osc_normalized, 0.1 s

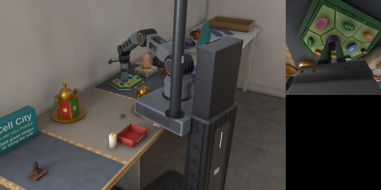R 645 -160 858, 0 0 -100, 69 -72 0, 16. Base. Camera -826 1146 1693, 63 -63 -45, -71 -70 0

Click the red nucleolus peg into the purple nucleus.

[0.000, 0.000, 0.000, 0.000, 0.000, 0.000, 1.00, 0.000, 0.000, 0.000]
